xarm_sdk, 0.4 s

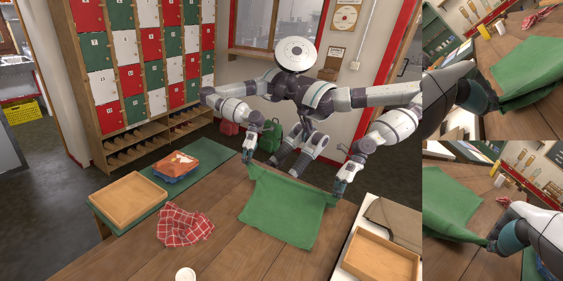R 579 143 116, 11 6 -99, 86 49 12, 0, tips 20 47 154, 29 63 155, 6 62 155. L 380 571 116, 11 4 -99, -95 -28 -12, 0, tips 21 -48 154, 30 -63 155, 6 -61 154. Base. Camera 1360 964 902, -47 -73 -51, -85 53 2
right.set_servo_cartesian([578.7, 143.4, 115.8, 173.0, 0.2, 119.4])
right.set_gripper_position(0)
right.move_thumb(20.5, 47.3, 154.1)
right.move_index(29.1, 63.5, 155.1)
right.move_middle(6.2, 62.4, 154.7)
left.set_servo_cartesian([379.9, 571.3, 115.8, -173.2, 0.3, -73.3])
left.set_gripper_position(0)
left.move_thumb(21.2, -48.5, 154.1)
left.move_index(29.8, -63.4, 155.1)
left.move_middle(6.4, -61.0, 154.4)
base.move(0.0, 0.0, 0.0)

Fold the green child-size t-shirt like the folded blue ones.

right.set_servo_cartesian([588.5, 162.0, 164.4, 167.3, 0.2, 119.4])
right.move_thumb(22.9, 69.9, 146.3)
right.move_index(28.7, 48.5, 149.2)
right.move_middle(6.5, 56.7, 152.0)
left.set_servo_cartesian([400.9, 566.5, 163.8, -167.6, -0.2, -73.0])
left.set_gripper_position(4)
left.move_thumb(23.3, -70.0, 146.5)
left.move_index(28.8, -48.4, 149.4)
left.move_middle(6.7, -56.0, 151.8)
base.move(0.0, -0.1, 0.0)
